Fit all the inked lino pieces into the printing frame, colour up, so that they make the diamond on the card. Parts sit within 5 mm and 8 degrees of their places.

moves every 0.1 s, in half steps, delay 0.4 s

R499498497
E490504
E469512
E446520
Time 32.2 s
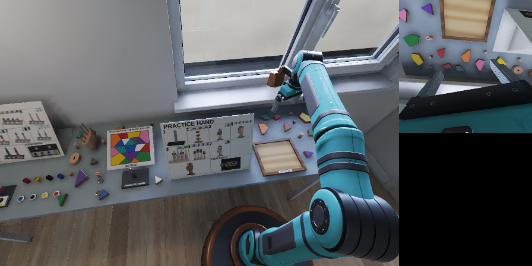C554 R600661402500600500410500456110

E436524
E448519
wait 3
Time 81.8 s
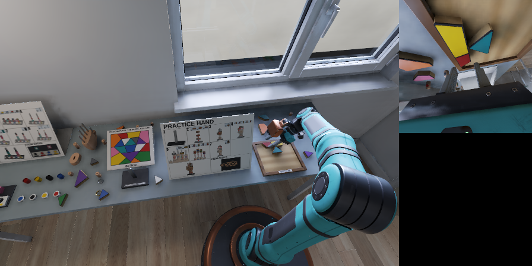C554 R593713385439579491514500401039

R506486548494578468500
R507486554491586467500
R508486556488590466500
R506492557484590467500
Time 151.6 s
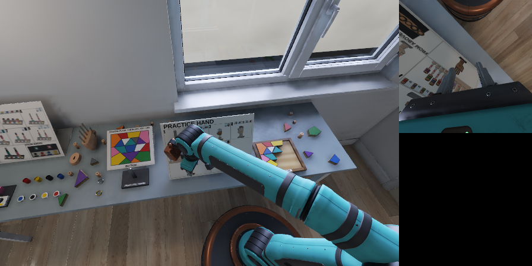C554 R487689336501600500468501405049

R354502507500426502500
R353502513498426502500
R352504516500426502500
R351504519500428500500
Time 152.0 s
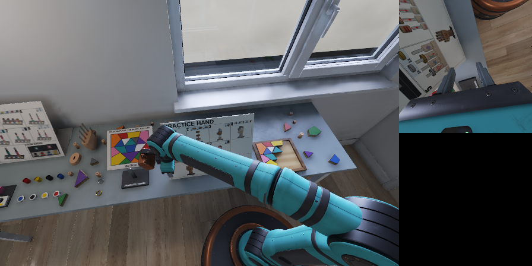C554 R464689335501600501513501401049

R351502523499430502500
R352502525499432502500
R354504530499432502500
R355510532500434500500
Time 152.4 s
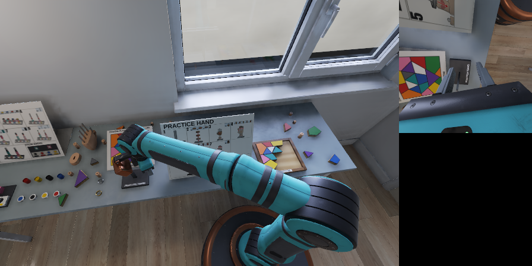C554 R442690337500600500549500413049

R357524535500436500500
R358542537501438502500
R360556541501440502500
R364562543501440502500
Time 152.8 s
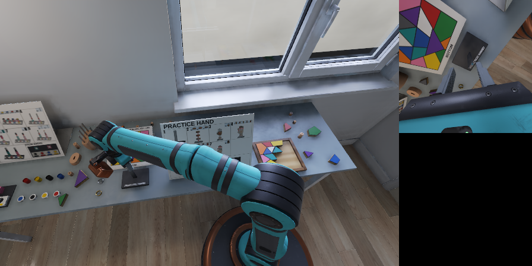C554 R413691343501600500582499443049

R369564545501444502500
R377562545500448502500
R395556541500456502500
R415546537500464500500
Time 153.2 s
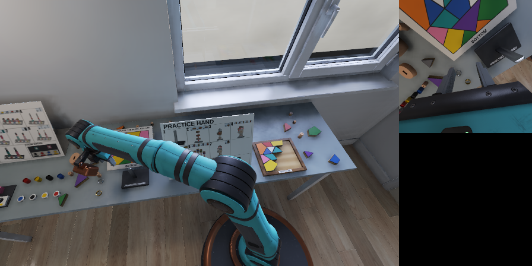C554 R389699350501600500597499476049

R440534531500474500500
R459522524500482502500
R479512514
hold
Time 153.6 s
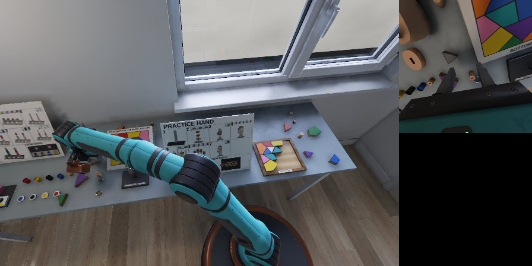C554 R371709356500600500600500502049

hold
hold
hold
hold
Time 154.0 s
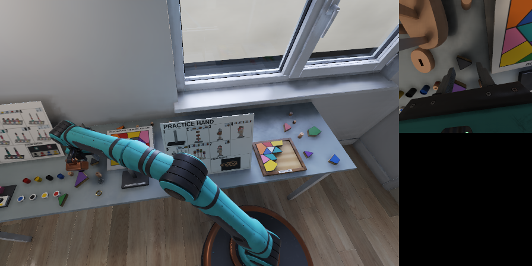C554 R364714360500600500599500512049

R502496500
R504494500
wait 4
R502510498
R502522498
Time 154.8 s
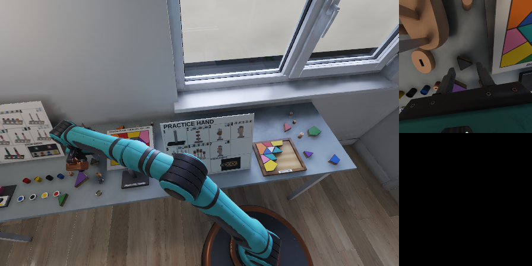C554 R364713360500600500599500512049

R502530498
R502526500
R502518500
hold
R502502498
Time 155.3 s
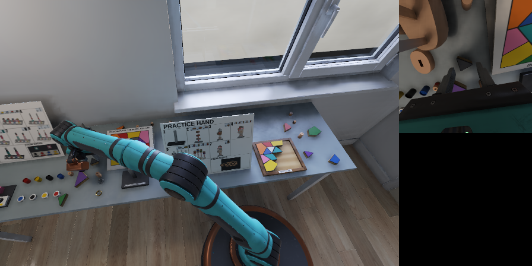C554 R364715360500600500599500512049

hold
R502498498500500500483
hold
hold
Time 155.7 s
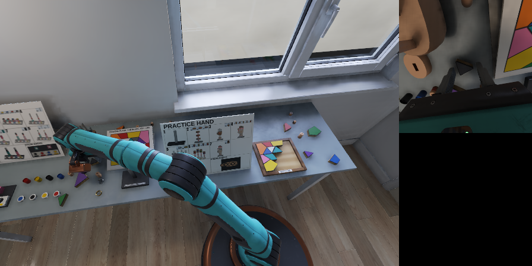C554 R364719360500600500599500512049

hold
R504492500
R504482500
R502466500
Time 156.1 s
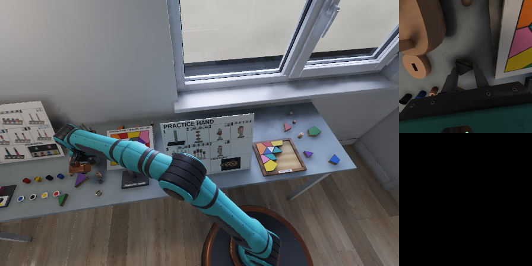C554 R364719360500600500599500512034

R502448498
R502450498
R502464498
hold
hold
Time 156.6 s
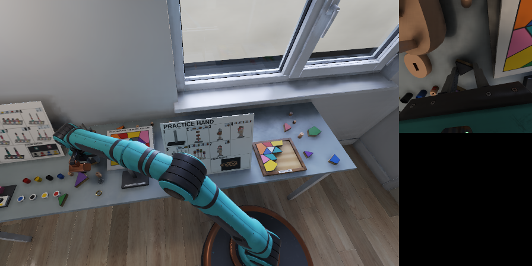C554 R365716360500600500599500512034

hold
hold
R525484489500506500500
R551472476500512500500
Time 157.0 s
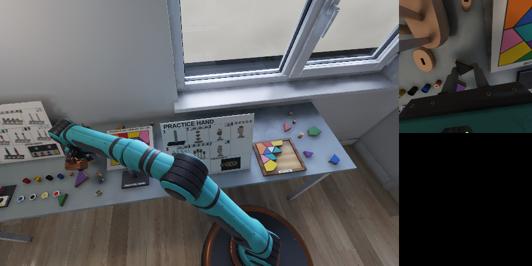C554 R365711360500600500599500512034

R586452465500520500500
R610440460500524500500
R631430460500530500500
R643426459500534500500
R649424463500538500500
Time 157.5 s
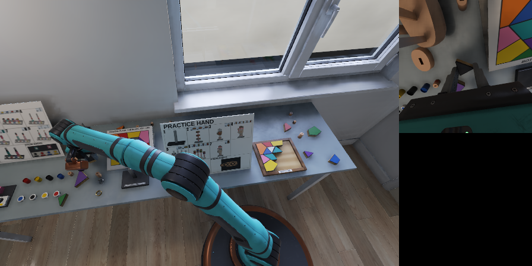C554 R367710359500600500600500509034

R652426467500538500500
R653432470500540500500
R657442471500542498500
R660456473500544498500
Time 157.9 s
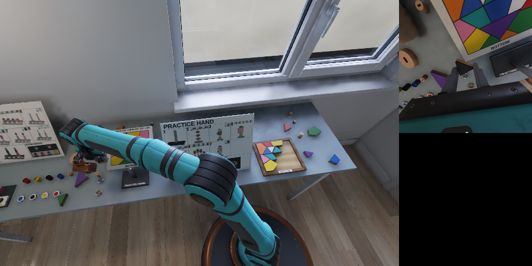C554 R387700352500600500600500493034

R662470476499546498500
R664478481500548500500
R664480483500550500500
R662480487500550500500
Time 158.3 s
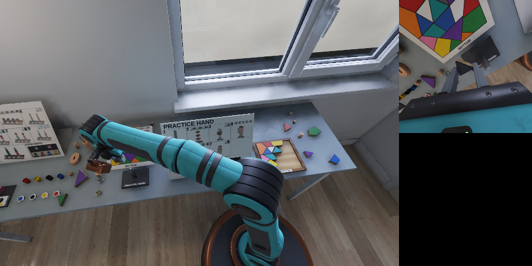C554 R416687346499600500594501467034

R661480490499552498500
R660480495499554498500
R659480497499556499500
R658480501501556499500
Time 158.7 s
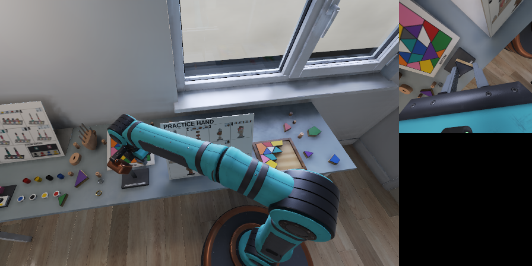C554 R444684343499600500581501442034

R657480505501558498500
R656480508501560498500
R653480512500564500500
R651480514501566498500
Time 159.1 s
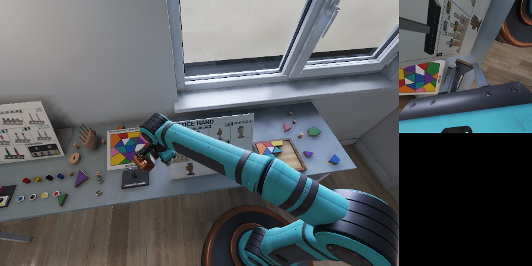C554 R467681342499600500562500422034

R648480518501568498500
R645482521500568498500
R642480524500570498500
R641480527500572498500
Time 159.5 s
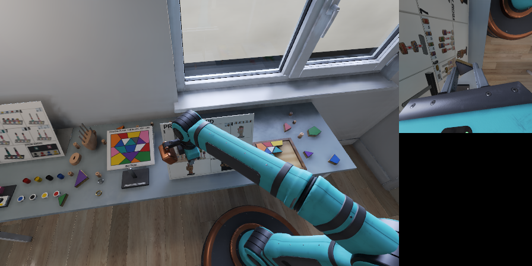C554 R493678343499600500532500405034

R641480529500572498500
R638480533502574498500
R638480534501574498500
R636480538501574497500
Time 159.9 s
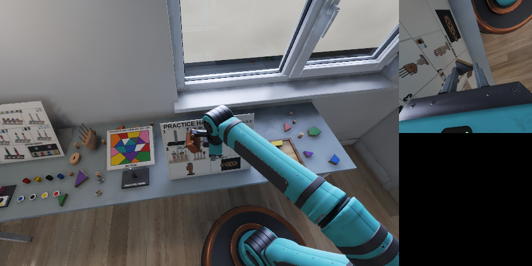C554 R518676347499600500492500400034

R635480541501574497500
R636484543500574497500
R636490545500574497500
R636504547500572497500
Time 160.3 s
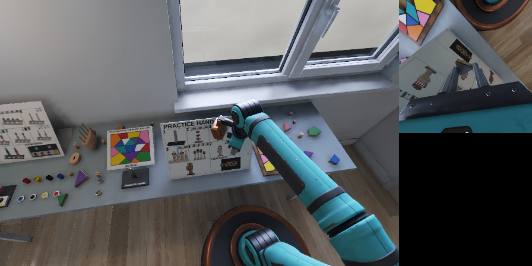C554 R541673352499600500451499413034

R634524550500570497500
R625554551500564496500
R618584550502558496500
R609606546501552496500
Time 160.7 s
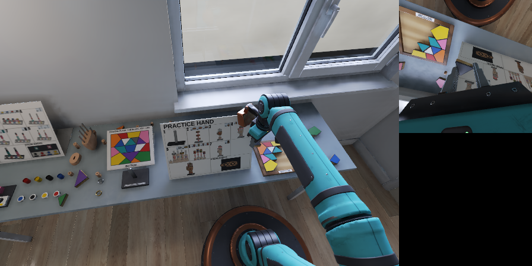C554 R563670359499600500419499442034

R604616545500550498500
R600616546500546498500
R592612546500542498500
R579598543500534498500
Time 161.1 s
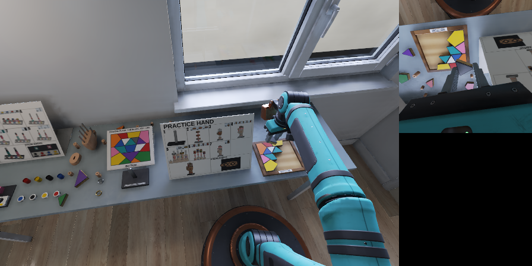C554 R584678367499600500403499477034

R564584539502526498500
R547562531502518498500
R531544522502512498500
R516524513
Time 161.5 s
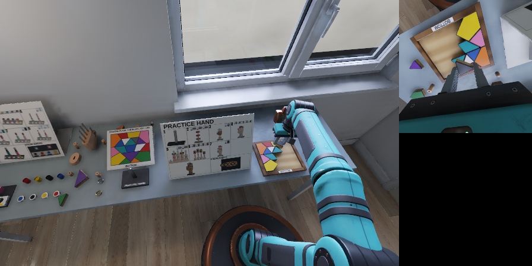C554 R603700375499600500400499508034

hold
hold
hold
hold
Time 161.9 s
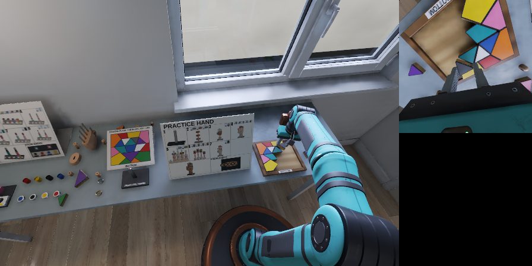C554 R610710380499600500402499518034

R500498498
hold
R497500496
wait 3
R498500498
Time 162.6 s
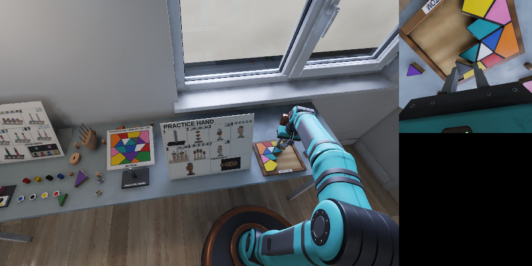C554 R611712381500600500402500519034

R497504496
R497510496500502500500
R497514496
R498516498
R498518498
R498514498
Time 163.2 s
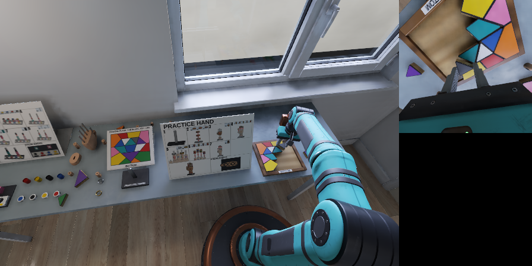C554 R611712381500600500402500519034

R498510498
hold
hold
hold
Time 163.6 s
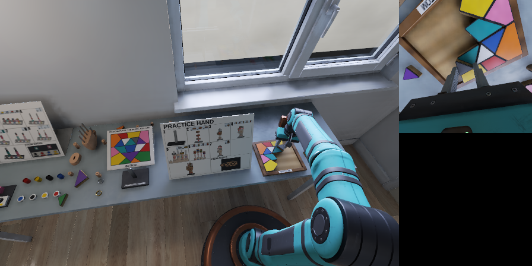C554 R611715381500600500402500520034

R500498498500500500509
hold
hold
hold
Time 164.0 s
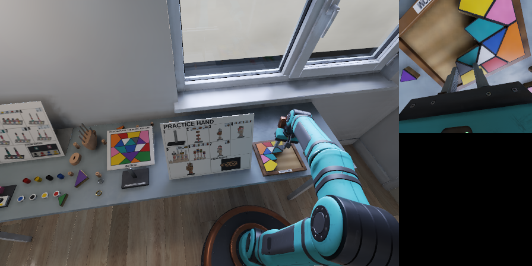C554 R610717381500600500402500520034

R500496498
R500488498
R500480498
R500480498
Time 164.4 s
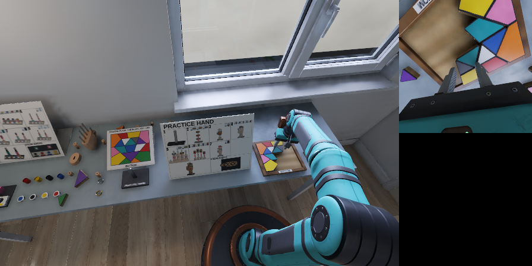C554 R610717381500600500402500520043

hold
hold
hold
R525490491500508500500
R554484485500516500507
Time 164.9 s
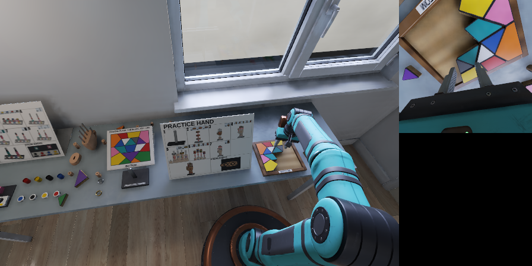C554 R610715381500600500402500520043

R593478474500528500500
R618478468500534500500
R641482462500540500500
R655488458499542498500
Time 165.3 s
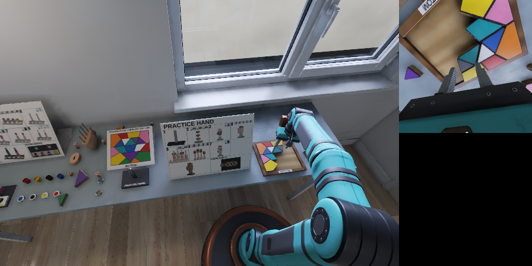C554 R614713380500600500403500523047

R661494456499544498500
R662498454499544498500
R662500456501542497500
R654504458501538497500
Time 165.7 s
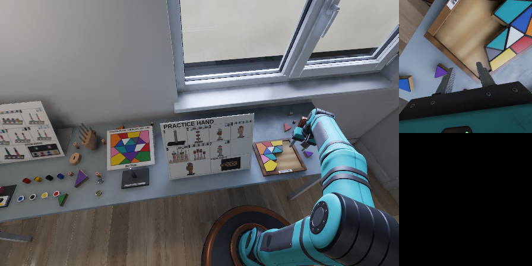C554 R632711375499600500409499541050

R635508463500532497500
R610512469499524498500
R582512476497518497500
R557510483497512497500
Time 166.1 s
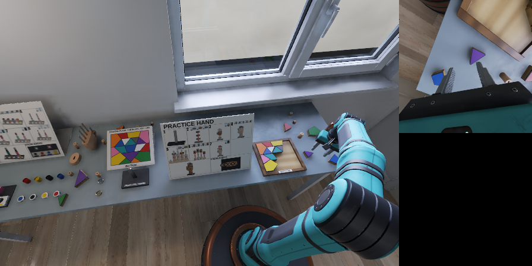C554 R659711368499600501422499562050

R532504489
hold
hold
R499498499501500499500
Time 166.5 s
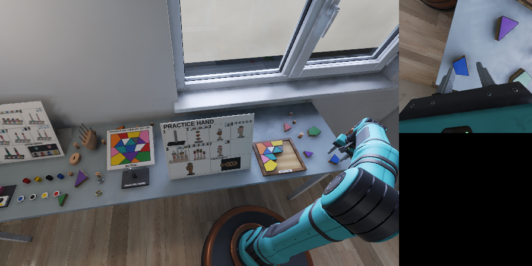C554 R679713363499600500432500574050

hold
hold
R499510499500502500500
R499522499
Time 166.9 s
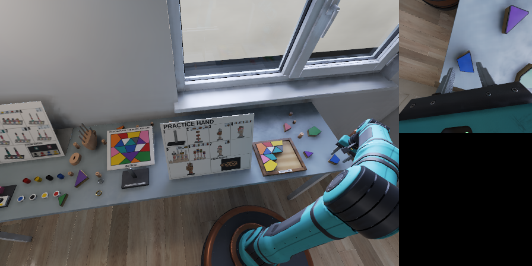C554 R680713363500600500433500574050

R499530499
R500526497
R500518497
hold
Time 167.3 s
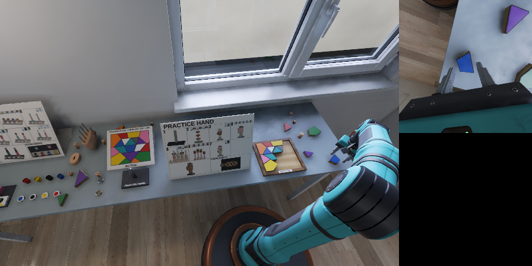C554 R680714363500600500433500575050

hold
R499500499
R499498499500500500483
hold
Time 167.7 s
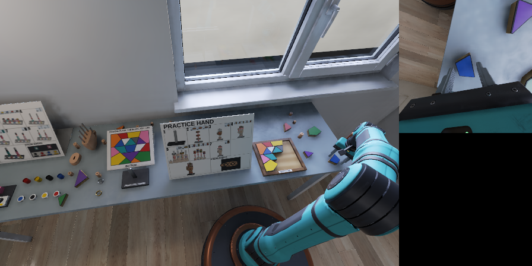C554 R680719363500600500434500575050

hold
hold
R500492497
R500484497
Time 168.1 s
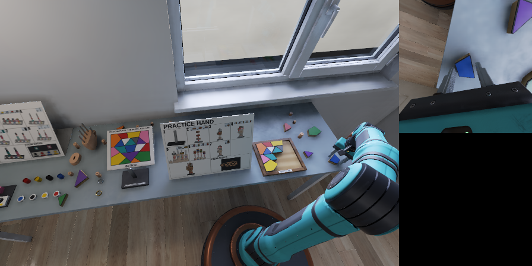C554 R680719363500600500434500575036

R500468497
R500452497
R500450497
R499466499
R499484499
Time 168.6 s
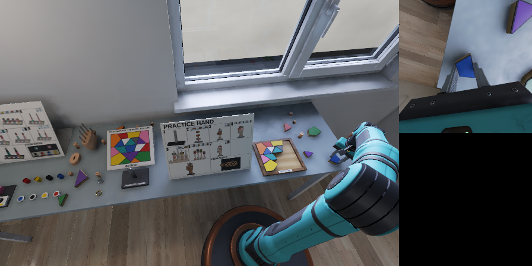C554 R680718363500600500434500575036

hold
hold
R477490499500506500500
R452482500500514500500
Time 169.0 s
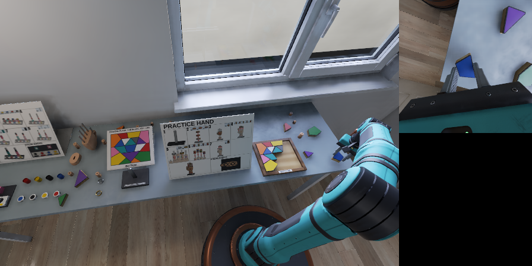C554 R680711363500600500434500575036

R418474503500522500500
R397472505502528501500
R378476507502532501500
R365484507502534501500
R358490507500534500500
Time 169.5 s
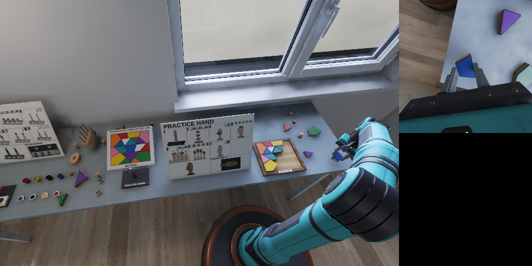C554 R677710363500600500436500577036

R354496506500534500500
R353498507500534500500
R353500507502532501500
R356504507501530503500
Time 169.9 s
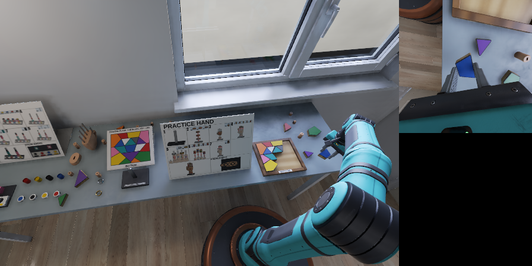C554 R655707365500600500453500588036

R365510506501526503500
R384518505499522502500
R404522504500516502500
R430522504502512502500
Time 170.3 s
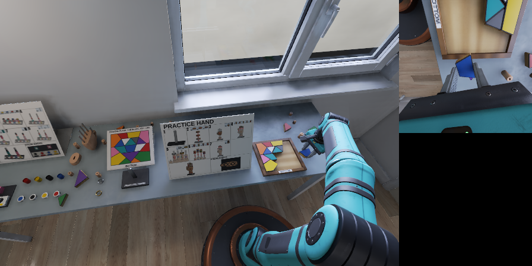C554 R634706366501600500469501595036

R453518502502508502500
R474512500
hold
hold
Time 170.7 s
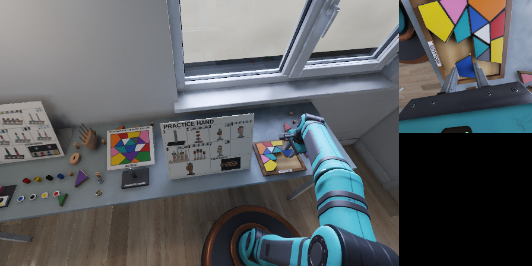C554 R613709367501600500482501598036

hold
R500502500
R500506500
R500510500
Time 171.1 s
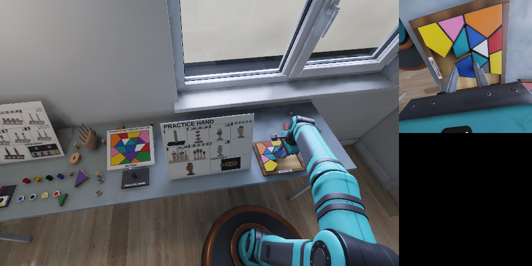C554 R607712367500600500485500599036

R500514498
R500516498
R498516498
R498512500
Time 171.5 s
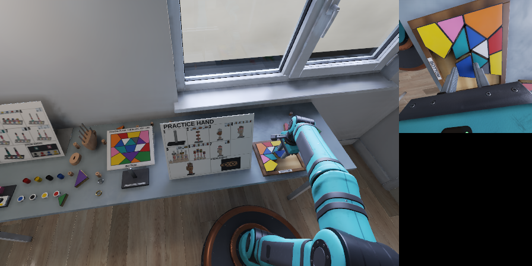C554 R607713368500600500485500599036

R496508499
hold
hold
hold
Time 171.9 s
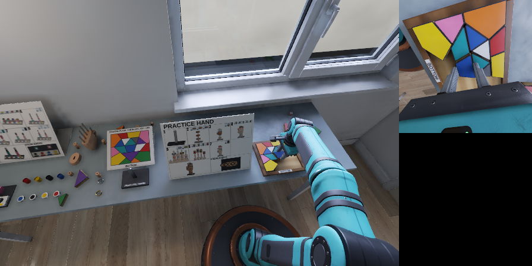C554 R607716368500600500485500599036

R500498498500500500509
hold
hold
hold
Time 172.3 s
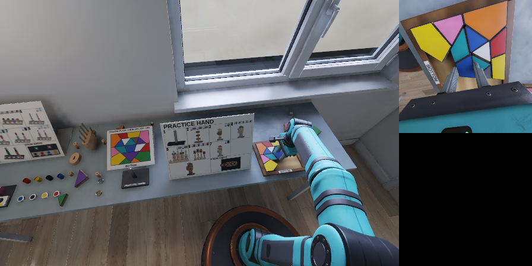C554 R607717368500600500485500599036

R498496498
R498488498
R498480498
R500482498
hold
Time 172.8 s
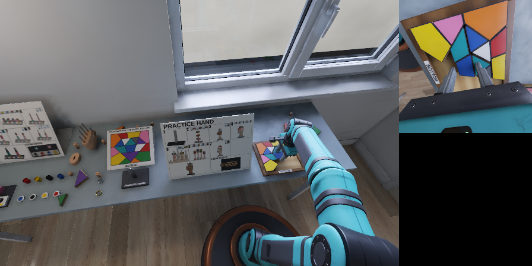C554 R607717368500600500485500599045

hold
hold
R485492520500498500500
R470484542500498500540
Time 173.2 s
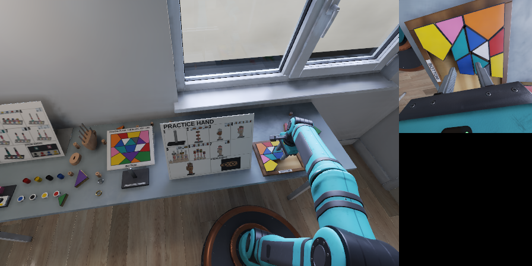C554 R607714368500600500485500599045

R451478574500502500500
R439476594500510500500
R429482611500522500500
R421488619502532500500
R417494624502534500500
